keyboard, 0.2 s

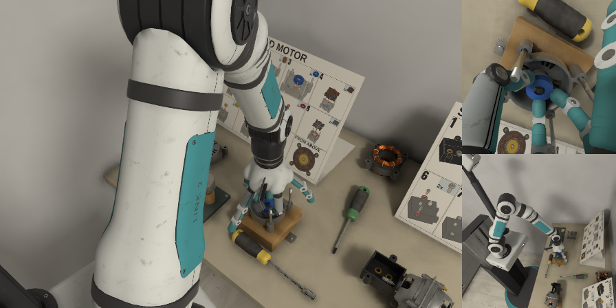R 41 736 537, 0 100 0, -37 0 93, 28, tips 0 -22 146, 103 -33 138, 14 18 146, -12 17 147, -94 -31 142. Base. Camera 817, -4 73 69, 100 6 0

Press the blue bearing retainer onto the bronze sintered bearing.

> f6 x15 index -1 0 0 middle -1 0 0
